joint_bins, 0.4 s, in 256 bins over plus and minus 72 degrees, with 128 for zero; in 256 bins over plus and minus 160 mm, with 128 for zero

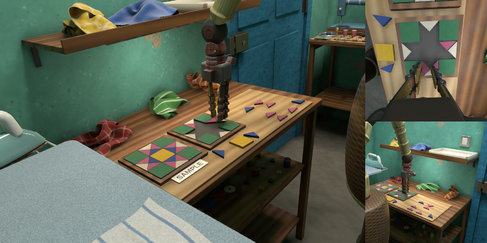R joints -20 31 33 87 1 29 -78, 572 198 821, 0 1 -100, 99 12 0, 26. Torso joints 261. Camera -150 893 1273, 72 -54 -43, -63 -77 -9

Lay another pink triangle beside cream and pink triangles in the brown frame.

128 130 128 127 128 127 128 40 128
